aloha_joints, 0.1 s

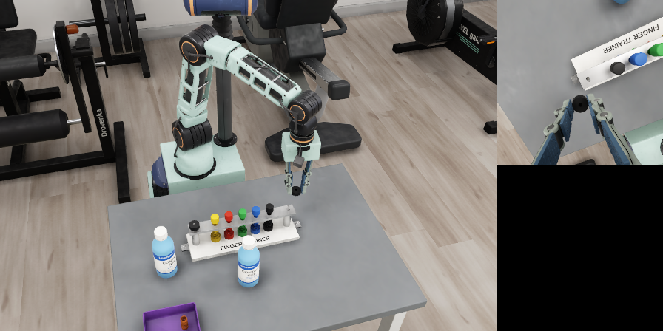R joints -17 8 19 97 -2 76 -134, 380 244 1038, 0 0 -100, -15 -99 0, 28. Torso joints 243. Base. Camera 1325 -162 2034, -72 20 -67, 26 97 1
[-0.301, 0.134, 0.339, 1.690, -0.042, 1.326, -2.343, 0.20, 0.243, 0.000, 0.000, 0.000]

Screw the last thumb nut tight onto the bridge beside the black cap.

[-0.238, 0.142, 0.341, 1.673, -0.052, 1.331, -2.743, 0.13, 0.243, 0.000, 0.000, 0.000]
